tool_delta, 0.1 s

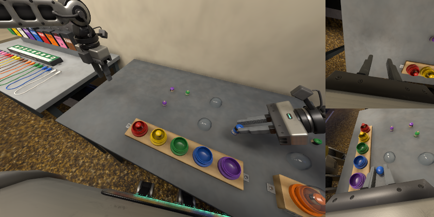R 263 316 182, -73 64 23, 30 0 95, 22. L -250 273 404, 0 100 0, 89 0 -46, 40. Base. Head 10 51. Camera 430, 0 77 63, 100 0 0

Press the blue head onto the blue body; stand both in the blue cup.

R523462524514501488478 L500500500 B500500500 E499500
